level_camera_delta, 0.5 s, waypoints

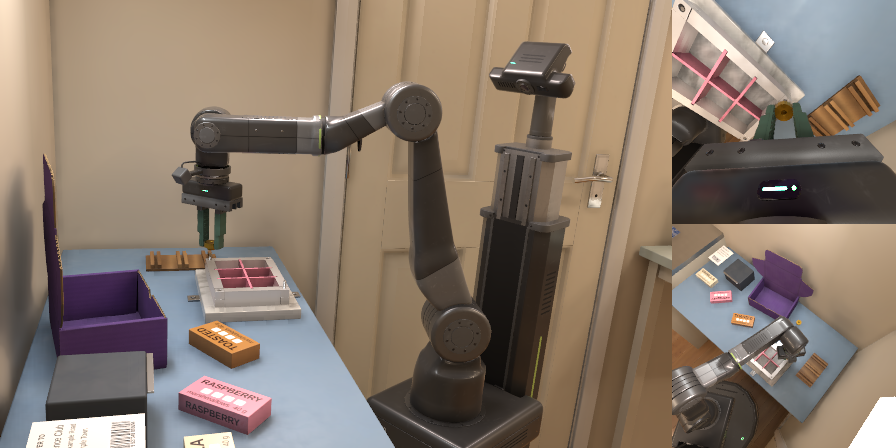R -218 399 1269, 1 100 0, -91 1 42, 24. Base. Camera 487, 2 26 96, 100 -7 0

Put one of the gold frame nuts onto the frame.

R499505500500500501476 B500500500
